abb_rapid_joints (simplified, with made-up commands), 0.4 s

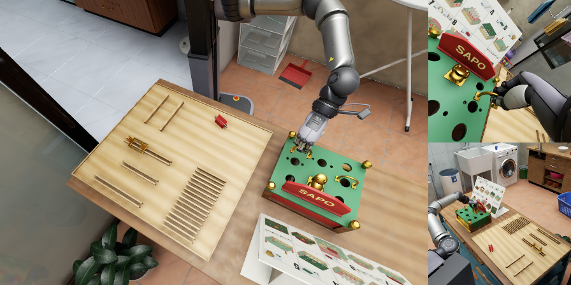R joints 105 9 -80 75 45 -50 49, 373 -624 185, 1 -9 -100, -46 -89 7, 0, tips 13 34 104, 20 41 105, 5 41 105, -8 35 50. Torso joints 745. Base. Camera 203 -961 748, -14 46 -88, 97 24 -3
MoveAbsJ [104.9,9.4,-80.5,74.6,45.1,-49.6,48.5], v10, fine, tool0;
g_MoveTo 0.0;
Set_thumb [12.6,34.0,104.1];
Set_index [20.4,41.1,105.3];
Set_middle [4.8,40.6,105.4];
Set_ring [-8.4,34.9,49.9];
Set_torso [745.1];
Set_base [0.0,0.0,0.0];

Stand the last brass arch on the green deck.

MoveAbsJ [101.2,9.2,-79.5,75.0,47.9,-48.3,49.4], v80, fine, tool0;
Set_thumb [13.1,38.9,102.5];
Set_index [19.5,38.4,104.5];
Set_middle [4.6,38.4,104.3];
Set_ring [-8.4,34.6,50.1];
